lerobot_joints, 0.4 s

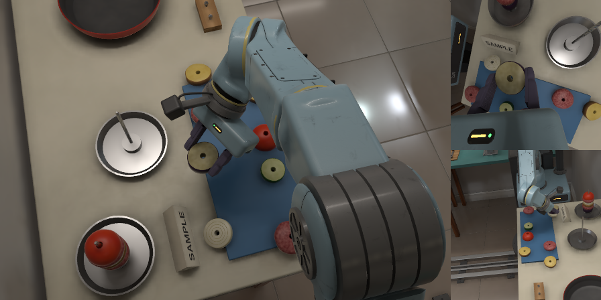R joints 2 36 -2 90 8 94 17, 558 84 133, -29 58 -76, 90 44 0, 48. Torso joints 475. Camera 301 118 778, 34 -12 -93, -27 -96 2
{"j1.pos": 1.7, "j2.pos": 36.2, "j3.pos": -1.7, "j4.pos": 90.3, "j5.pos": 7.7, "j6.pos": 94.4, "j7.pos": 16.9, "grip.pos": 67, "t1.pos": 474.9}

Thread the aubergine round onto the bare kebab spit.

{"j1.pos": -4.8, "j2.pos": 35.5, "j3.pos": -6.4, "j4.pos": 85.7, "j5.pos": 19.8, "j6.pos": 87.8, "j7.pos": 35.8, "grip.pos": 61, "t1.pos": 474.9}
